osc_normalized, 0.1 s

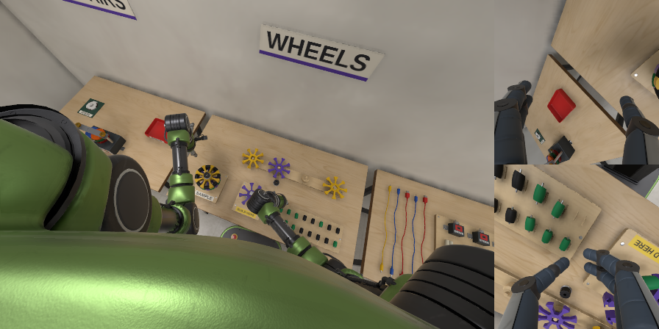R 314 -65 83, 6 -11 -99, -48 87 -13, 20, tips 0 -19 146, 12 18 147, -12 18 147. L 488 404 217, 51 23 -83, -75 -34 -56, 126, tips 0 75 145, 12 -74 147, -12 -74 147. Base. Camera 89 17 1033, 39 11 -91, 27 -96 0

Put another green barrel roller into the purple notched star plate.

[0.009, -0.038, -0.022, -0.004, -0.002, -0.175, 0.68, 0.000, 0.000, 0.000, 0.000, 0.000, 0.000, 0.000, 0.000, 0.000, 0.000, 0.000, 0.000, 0.000, 0.000, 0.000, -1.00, 0.000, 0.000, 0.000, 0.000, 0.000, 0.000, 0.000, 0.000, 0.000, 0.000, 0.000, 0.000]
